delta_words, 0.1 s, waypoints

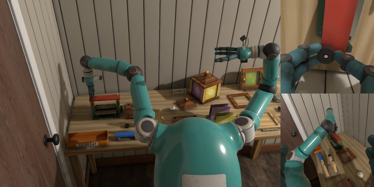R 359 584 1123, -96 19 22, 25 16 95, 126, tips 0 -75 146, 12 74 147, -12 74 147. L -328 935 1312, 0 100 0, 15 0 -99, 19, tips 0 18 144, 12 -17 146, -12 -19 146. Base. Camera 1878, -2 58 81, 100 3 0

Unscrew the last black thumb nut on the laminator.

R left 1 L up 2 ccw 43 close 14t500483493i500514495m500514495 B501500500
